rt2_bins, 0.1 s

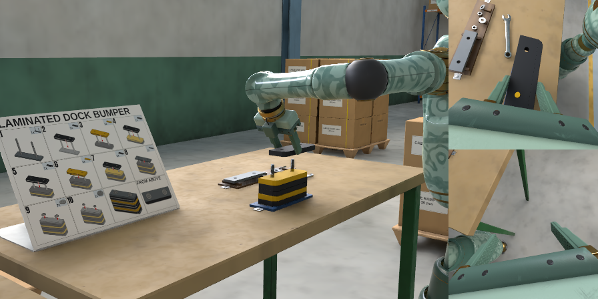R 408 -482 147, 44 37 -82, 64 -77 0, 110. L 353 448 148, 9 -57 -82, -99 -13 -1, 54. Base. Camera -619 1566 403, 73 -66 -17, -67 -74 0

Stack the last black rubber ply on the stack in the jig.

0 128 128 128 128 128 128 0 126 138 125 128 128 128 143 128 128 128
